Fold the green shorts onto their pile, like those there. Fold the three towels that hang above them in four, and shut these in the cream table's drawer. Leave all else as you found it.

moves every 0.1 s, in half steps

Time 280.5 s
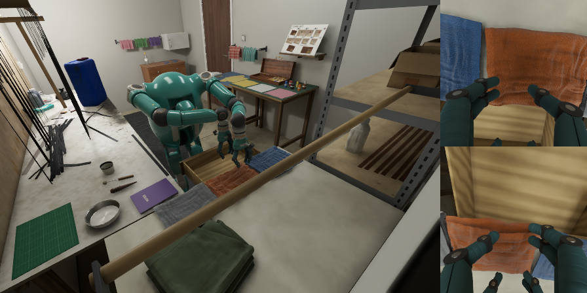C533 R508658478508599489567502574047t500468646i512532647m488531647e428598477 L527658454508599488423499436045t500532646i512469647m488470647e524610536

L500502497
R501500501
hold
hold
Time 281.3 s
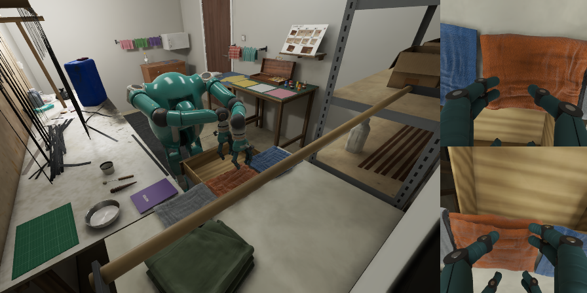C533 R508657472508599488569503573047t500468646i512532647m488531647e429598473 L527657447509599489421500438045t500532646i512469647m488470647e524609530

B541491483
B537492486
B523495491
hold
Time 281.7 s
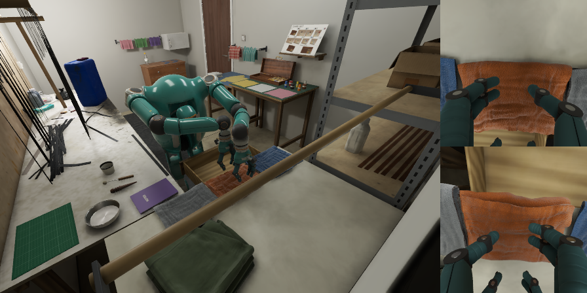C533 R509658453508599489571502570047t500468646i512532647m488531647e430598458 L527659429508599489419500441045t500532646i512469647m488470647e527609511

hold
hold
hold
hold
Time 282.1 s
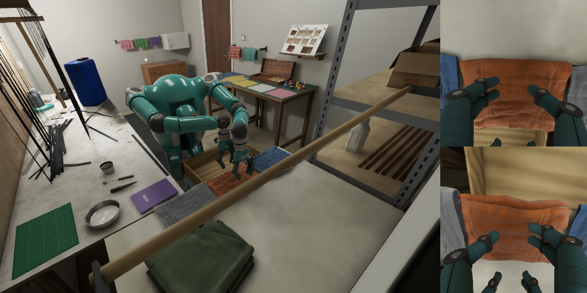C533 R509658455508599489571502570047t500468646i512532647m488531647e430598459 L527658431508599489419500441045t500532646i512469647m488470647e526609511

R500502497
hold
hold
hold
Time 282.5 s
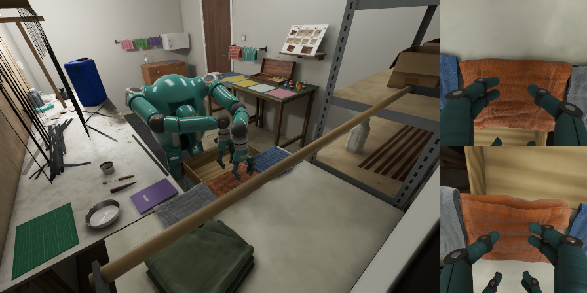C533 R509658455508599489571503570047t500468646i512532647m488531647e429598458 L527658431508599489419500441045t500532646i512469647m488470647e527609511

hold
L500500500e504494501
Le511480502
Le516470501
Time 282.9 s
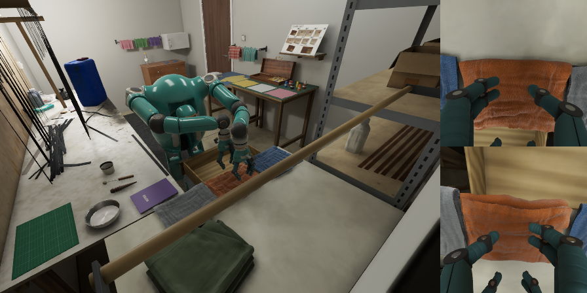C533 R509658455508599489571503570047t500468646i512532647m488531647e430598458 L527658431508599489419500441045t500532646i512469647m488470647e528607511

Le516466501
Le513466501
Le511466499
Le508464500
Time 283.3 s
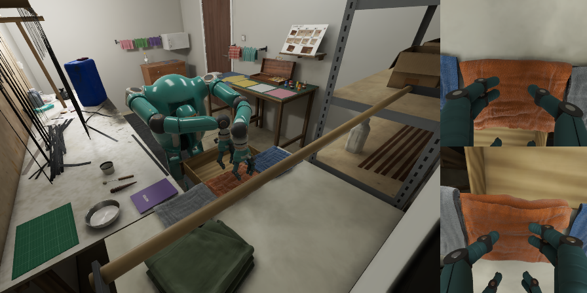C533 R509658455508599489571502570047t500468646i512532647m488531647e430598458 L527658430508599489419500441045t500532646i512469647m488470647e530600511

Le507464498
Le504464498
Le501466499
L503500500e500464497
